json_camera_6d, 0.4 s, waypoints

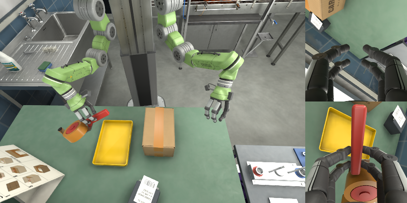R -310 87 792, 44 74 50, 20 47 -86, 15, tips 19 -14 145, 18 17 146, -18 14 146, -18 -17 146. L 290 74 723, -15 94 30, 83 -5 56, 26, tips 18 21 147, 18 -21 146, -18 -21 146, -18 20 146. Base. Camera 897, -5 -58 -82
{"right": {"position": [-0.310, 0.087, 0.792], "rotation": [0.877, -0.478, -0.058, 0.197, 0.467, -0.862], "gripper": 0.015, "thumb": [0.019, -0.014, 0.145], "index": [0.018, 0.017, 0.146], "middle": [-0.018, 0.014, 0.146], "ring": [-0.018, -0.017, 0.146]}, "left": {"position": [0.290, 0.074, 0.723], "rotation": [-0.542, -0.334, 0.771, 0.827, -0.052, 0.559], "gripper": 0.026, "thumb": [0.018, 0.021, 0.147], "index": [0.018, -0.021, 0.146], "middle": [-0.018, -0.021, 0.146], "ring": [-0.018, 0.020, 0.146]}, "base": [0.000, 0.000, 0.000]}

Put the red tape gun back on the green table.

{"right": {"position": [-0.428, 0.077, 0.872], "rotation": [0.980, -0.193, -0.055, 0.099, 0.703, -0.705], "gripper": 0.000, "thumb": [0.018, 0.016, 0.128], "index": [0.019, -0.027, 0.118], "middle": [-0.017, -0.026, 0.119], "ring": [-0.017, 0.029, 0.111]}, "left": {"position": [0.289, 0.074, 0.723], "rotation": [-0.542, -0.334, 0.771, 0.827, -0.052, 0.559], "gripper": 0.026, "thumb": [0.018, 0.021, 0.146], "index": [0.018, -0.022, 0.146], "middle": [-0.018, -0.021, 0.147], "ring": [-0.018, 0.021, 0.146]}, "base": [0.000, 0.000, 0.000]}
